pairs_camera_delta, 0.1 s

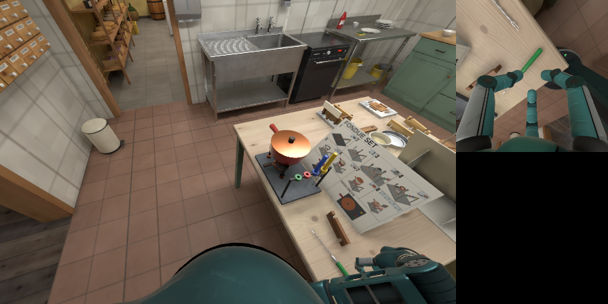R 433 366 502, 2 67 74, -82 43 -37, 37, tips 0 -27 153, 23 13 153, -23 14 153. Base. Head 9 49. Camera 1558, 0 -66 -75

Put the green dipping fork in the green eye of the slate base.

position x=+2 y=+22 z=+5 rotation rx=+0.5 ry=+4.6 rz=+6.0 thumb thumb_x=+0 thumb_y=-1 thumb_z=+0 index index_x=+0 index_y=+0 index_z=+0 middle middle_x=+0 middle_y=-1 middle_z=+0 | base forward=+0 left=+0 turn_left=+0.0
